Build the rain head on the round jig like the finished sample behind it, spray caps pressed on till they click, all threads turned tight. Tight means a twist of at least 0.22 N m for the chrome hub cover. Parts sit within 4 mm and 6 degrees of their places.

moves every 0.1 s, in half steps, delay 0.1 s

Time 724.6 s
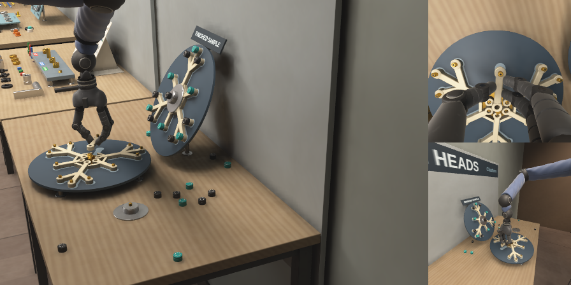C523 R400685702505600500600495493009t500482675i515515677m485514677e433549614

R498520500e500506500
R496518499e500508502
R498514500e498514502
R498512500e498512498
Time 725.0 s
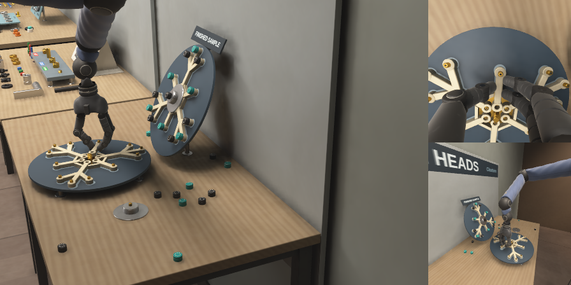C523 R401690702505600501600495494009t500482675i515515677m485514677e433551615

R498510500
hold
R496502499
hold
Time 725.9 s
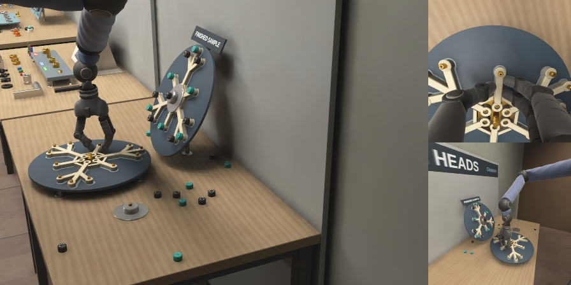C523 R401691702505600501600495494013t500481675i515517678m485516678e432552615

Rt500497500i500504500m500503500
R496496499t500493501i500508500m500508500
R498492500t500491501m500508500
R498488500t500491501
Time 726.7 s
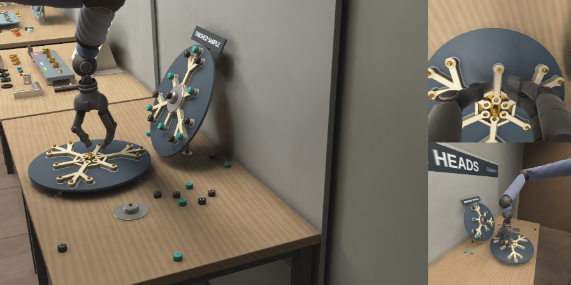C523 R402683699505600501599495491038t500468676i515529678m485529678e433548609

R550474410500526502500
R556488399502528502500e486484383
R559498395502530502500
R561498396500530502500
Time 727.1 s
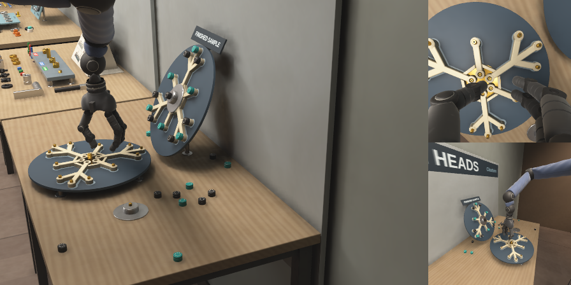C523 R414680678503600501596497471049t500464676i515536678m485536678e430544584

R557498397500530500500
R555498395500530500500
R551500392500530502500
R550500391500530502500
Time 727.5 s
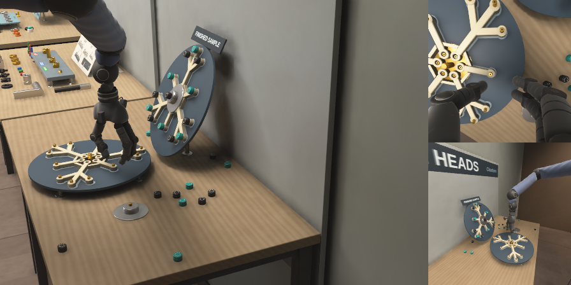C523 R426681656502600501587499451049t500464676i515536678m485536678e423543560

R546502389500532500500
R540504388500530500500
R536506389500530500500
R533508390500528502500
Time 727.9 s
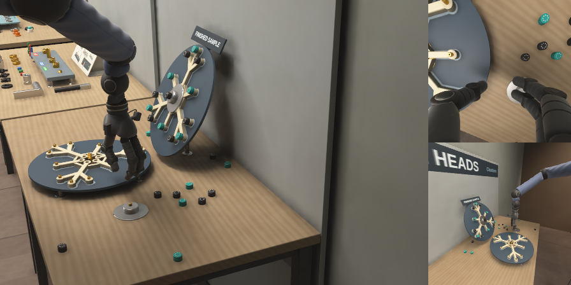C523 R436682629501600501572500430049t500464676i515536678m485536678e413541541

R525516413500522502500
R518522438500516500500
R509526465500510498500
R503524484
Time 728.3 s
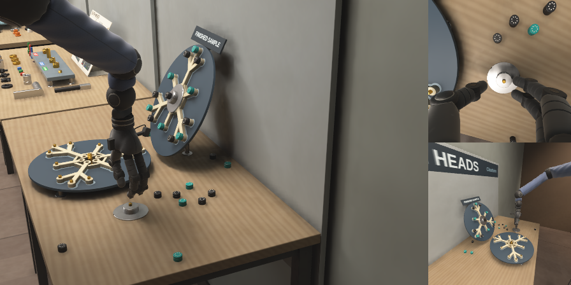C523 R440687618500600501565501424049t500464676i515536678m485536678e408540533

R499514494
R496504497
R496498499500500500500
hold
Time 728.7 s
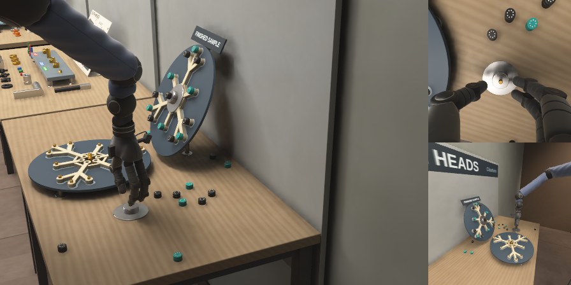C523 R440689617500600501564501423049t500464676i515536678m485536678e408540533

hold
hold
hold
R498496502
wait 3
R496512499
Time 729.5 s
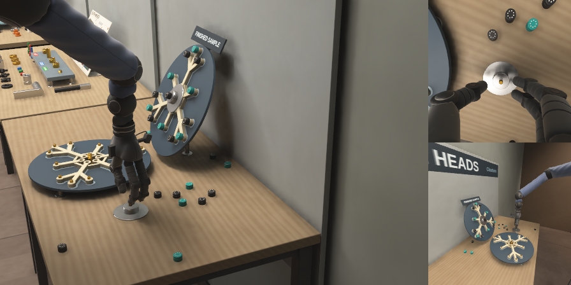C523 R440689617500600501564501423049t500464676i515536678m485536678e408540533

R496528499
R496534497
R498532498t500504500i500496500m500496500
R498526498m500495500
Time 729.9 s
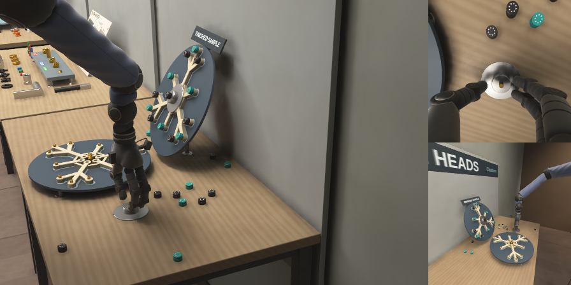C523 R440697617500600501564501423046t500465676i515534678m485534678e410541537

R496520499t500504500i500495500m500495500
Rt500504500i500496500m500495500
R496502499t500504500i500496500m500496500
Rt500504500i500496500m500496500
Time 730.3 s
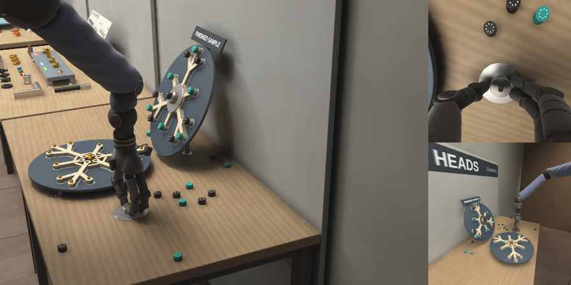C523 R440699617500600501564500423039t500469676i515531678m485531678e411542538

R498502500500502500500t500499500i500496500m500495500
Ri500501500
R496502497500500500500i500501500m500495500
Rm500495500
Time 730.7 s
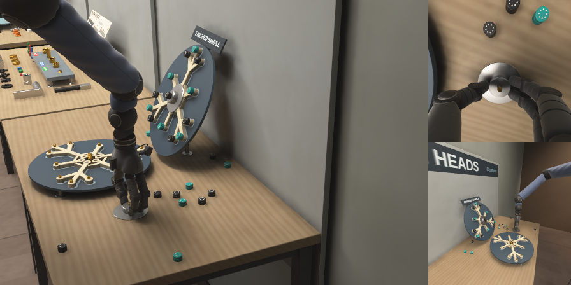C523 R440699617500600500564500423039t500466677i515529678m485528678e411542538

hold
Rt500501500m500495500
R496498499t500501500m500495500
R496480499t500501500m500495500
R495456503500498500500m500499500
R484432521500492500500t500512497i500492498m500492497
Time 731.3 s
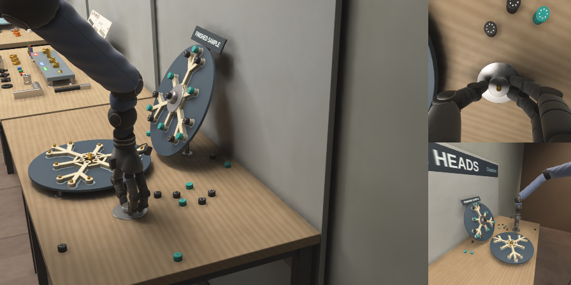C523 R440695617500600500564500423038t500466677i515530678m485524678e410541536

R467420545500484500500t500522492i500483495m500485494
R450438570500476500500t500530488i500476492m500478491
R439462592500468500500t500499503i500499502m500500502
R435478604498464500500t500492507i500504505m500505505e544510570
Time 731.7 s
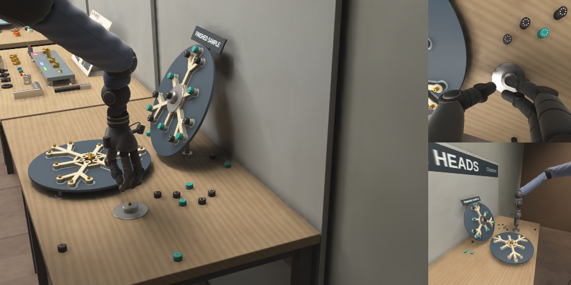C523 R433683628501600501574500433000t500491668i515511672m485508672e412541539

R433480603498462502500t500491507i500505505m500506505e547506582
R434478601500464502500t500500502i500499502m500499502
R432478599500464500500t500504500i500495500m500496500
R430478599500464500500t500504500i500495500m500496500
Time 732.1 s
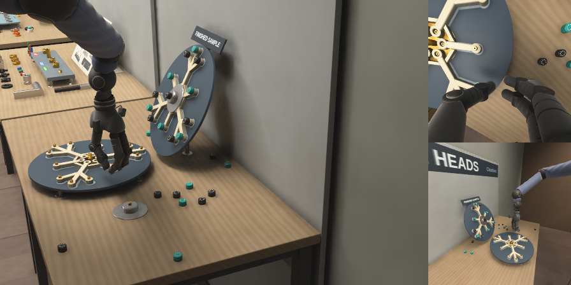C523 R420680650501600500589499455011t500481676i515517678m485514678e421542557

R432480599500464500500t500504500i500495500m500496500e538504601
R434480601500464502500t500504500i500495500m500496500e535504603
R436480598500464502500t500504500i500495500m500496500e530500606
R443490583500470500500t500504500i500495500
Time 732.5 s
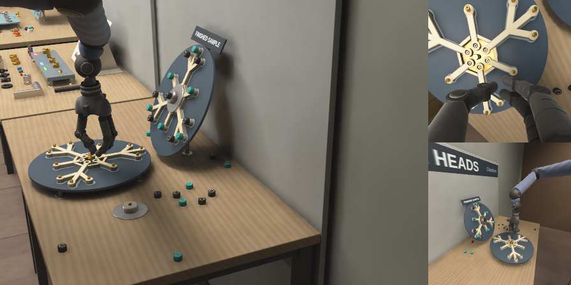C523 R406676671501600500598499480001t500486676i515511678m485509678e429543580

R455500567500476500500t500504501
R470512539500486500500t500501500i500498499
R484518517502492500500t500512494i500489495m500490496
R493512505t500522487i500481491m500481491
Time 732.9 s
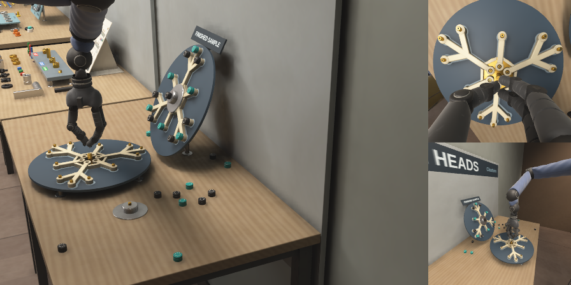C523 R399677683501600500600499495000t500490676i515507678m485507678e432545592

Rt500526485i500479489m500479489
R496498499t500519489i500485492m500485492
Rt500513493i500490495m500490495
Rt500507497i500495498m500495498
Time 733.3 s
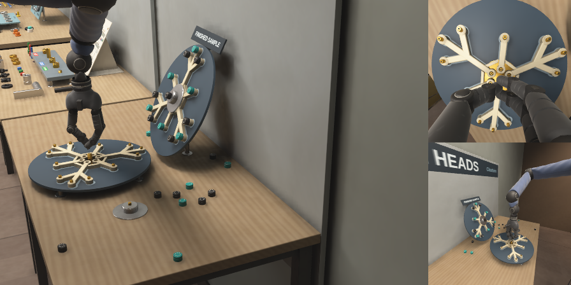C523 R398679683501600501600499496000t500494674i515503676m485503676e432545593

Rt500501499i500499500m500499500
Rt500497501i500503501m500503501
hold
Rt500498500
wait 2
Rt500504499i500497499m500497499
Rt500515493i500488495m500488495
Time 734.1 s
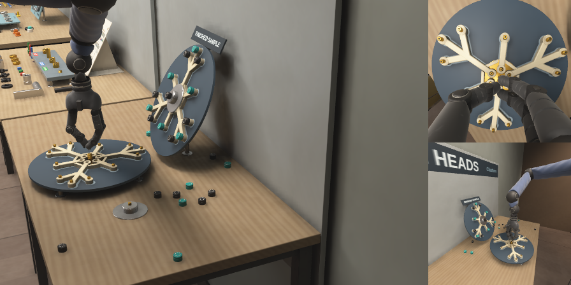C523 R398679683501600501600499496000t500492675i515505677m485505677e431545592

Rt500524486i500481490m500480490
Rt500519489i500485492m500485492
Rt500512494i500491495m500491495
R502498488500504500500t500507496i500495497m500495497
R514500470500510500500t500491500i500511501m500511501
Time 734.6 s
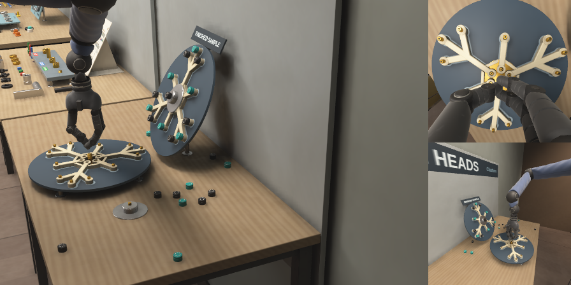C523 R398679683501600501600499495000t500494674i515503676m485503676e431545591

R531500447500520500500t500476502i500528502m500528502
R548502422500528500500t500469503i500525502m500525502
R557502405500534500500t500475502i500525501m500525501
R562502400500536500500t500488501m500513500e467488386
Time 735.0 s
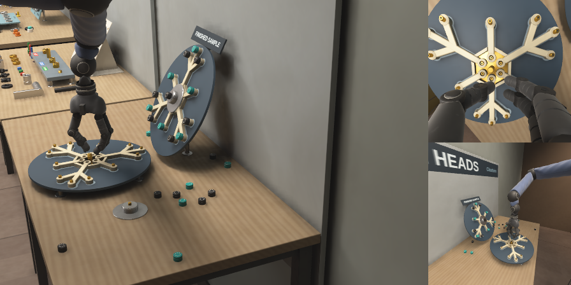C523 R406680670500600500598500479034t500469676i515526678m485526678e427545573

R564504398500538500500i500508500e464486393
R564504398500538498500i500502500e460486401
R562504398500538498500e456492402
R565502396500538498500
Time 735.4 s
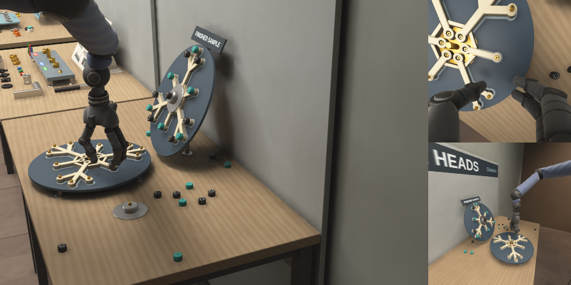C523 R420681648500600501588500453052t500462676i515537678m485536678e419542551

R563504396500538500500t500501500i500499500m500499500
R562504398498538500500
R554510411498534500500
R541518435500524498500
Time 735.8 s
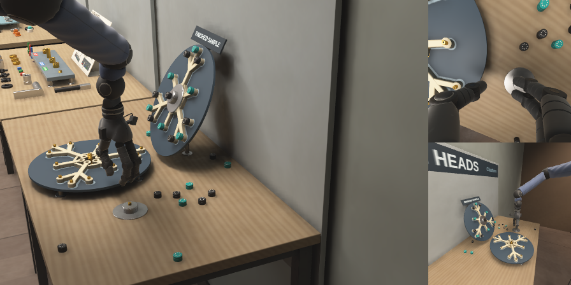C523 R435683625500600500570500429050t500463676i515536678m485536678e410540536

R527524454500516498500
R512526478500508498500
R504520491498504498500
hold
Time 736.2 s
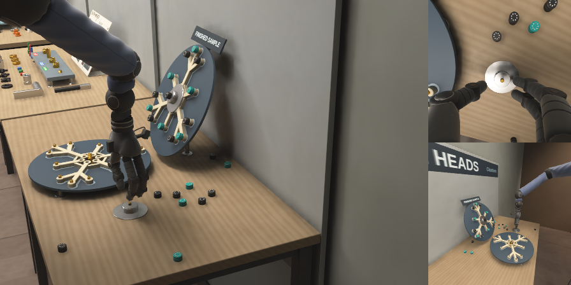C523 R440689618500600500564500423050t500463676i515536678m485536678e409540534

R496500499
hold
hold
hold
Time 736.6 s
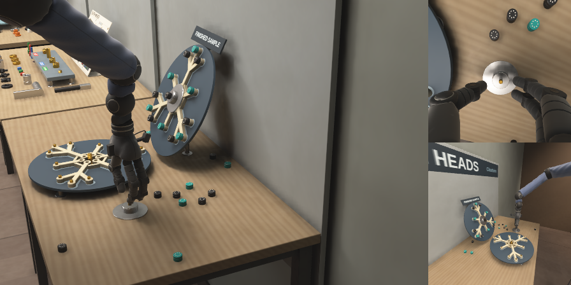C523 R439689618501600500564499423050t500463676i515536678m485536678e409540534

hold
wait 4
R498512500
R498528498502500500500
R498536498
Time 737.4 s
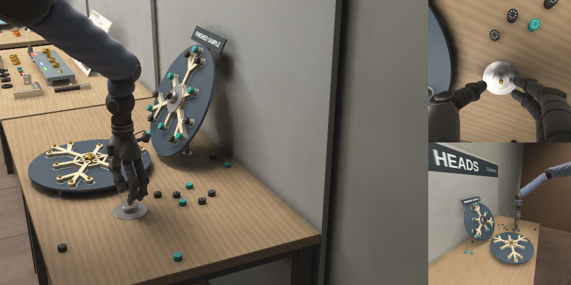C523 R440692618501600500564500423050t500463676i515536678m485536678e410541536

R498534498
R498528500500500500500
R496520499
R496510497
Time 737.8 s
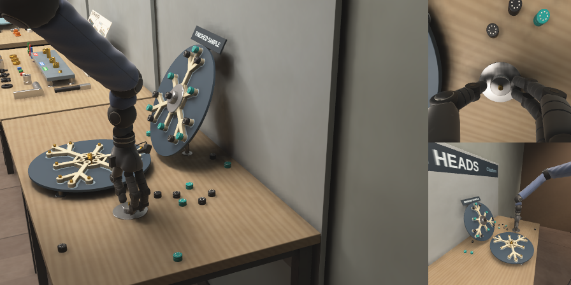C523 R440699618500600501564500423050t500463676i515536678m485536678e412542539

hold
hold
Rt500504500i500496500m500496500
hold
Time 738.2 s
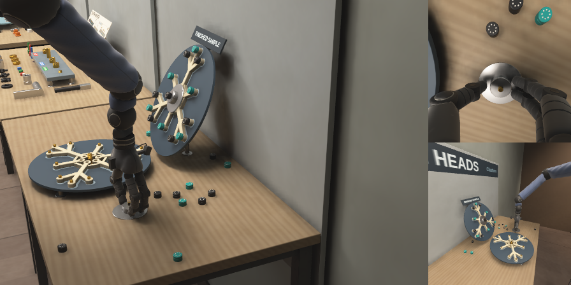C523 R440699618500600500564500423048t500463677i515534678m485534678e412542539

hold
Rt500505500i500496500m500496500
Rt500505500i500496500
Rt500505500i500501500m500501500
Rt500505500
Rt500506500
Rm500501501
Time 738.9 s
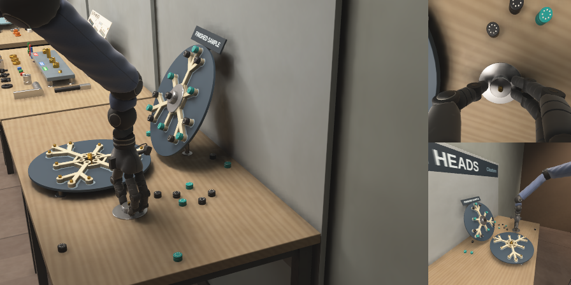C523 R440699618500600501564501423046t500466677i515534678m485536678e412542539

Rt500506500
Rt500506499
Rt500506499
Rt500506499
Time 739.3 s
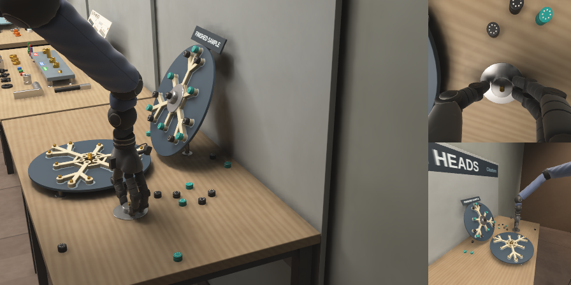C523 R440699618500600501564501423043t500470677i515535678m485537678e412542539

Rt500505500
Rt500505500
Rt500505500m500499500
Rt500506500m500499500
Rm500499500
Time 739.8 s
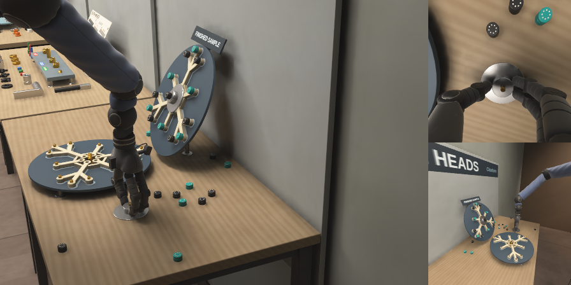C523 R440699618500600501564500423041t500473677i515535678m485539678e412542539

Rt500506500m500499500
Rt500507499i500500501m500499500
Rm500499500
Rt500507499m500499500
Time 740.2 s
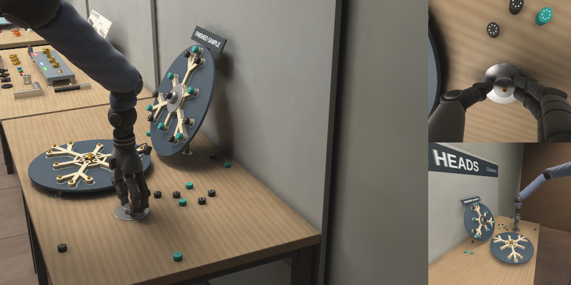C523 R440699618500600501564501423039t500477677i515537678m485541678e412542539

Rt500505498i500496499m500497499
Rt500511496i500490498m500491499
Rt500517493i500483496m500486497
Rt500518492i500481496m500485497
hold
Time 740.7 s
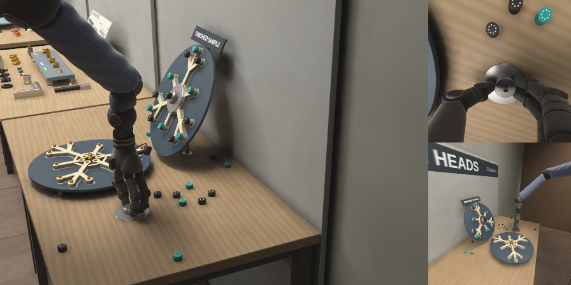C523 R440699618501600500564500423034t500481676i515537677m485538677e412542539

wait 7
R496492499
R496472499
R490444510502496500500
R478418528500490500500
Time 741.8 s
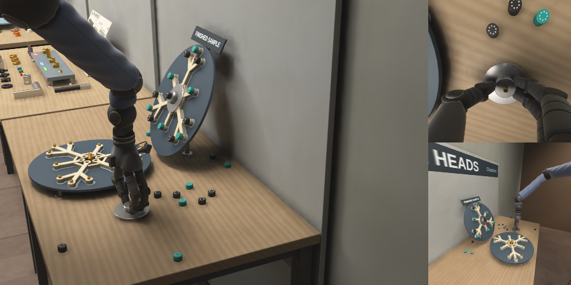C523 R439694619500600501565501424034t500481676i515537678m485538677e410541536

R461422554500480500500
R446446581500470500500
R436468598500466500500
R436478600498464502500e543510573
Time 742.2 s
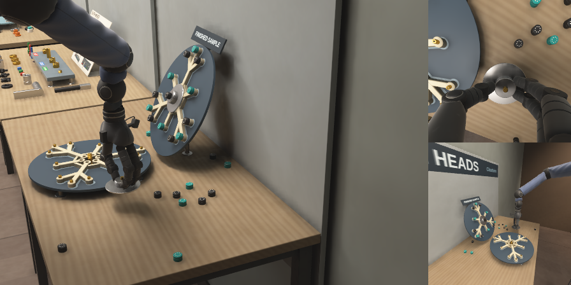C523 R429682634501600501578500438034t500481676i515537678m485538677e413541541

R434480601498462502500e546506580
R434478601500462500500e543504586
R434478597500464500500e540502587
R432476597500464500500
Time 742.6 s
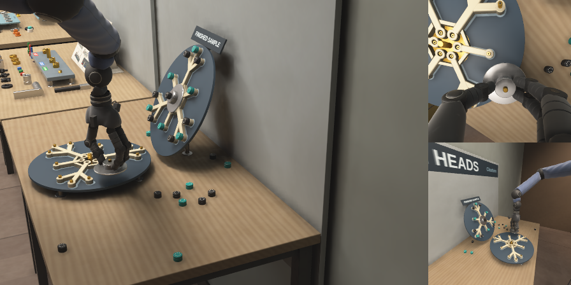C523 R415678657500600500593500464034t500481676i515536678m485538677e422542559

R432478599500464500500
R434478599500464500500
R440484590500466502500
R451494574500474502500
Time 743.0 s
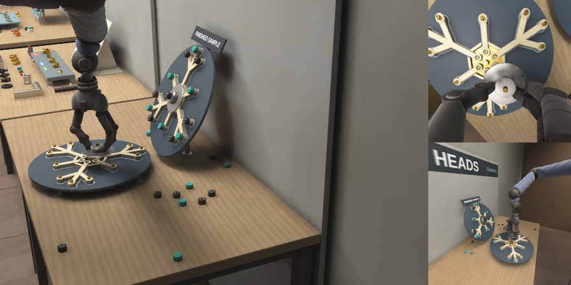C523 R403675675500600500599500486034t500481676i515536678m485538677e429543581

R463506552502482500500e511508561
R479516526502490500500e506504534
R490514508502494500500
R495506503
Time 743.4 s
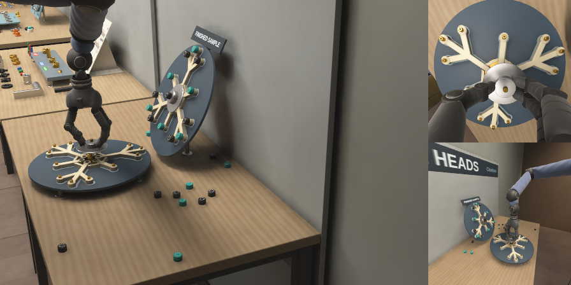C523 R399678683500600501600500496034t500481676i515536678m485538677e431545591

R496500501500500500500
hold
hold
hold
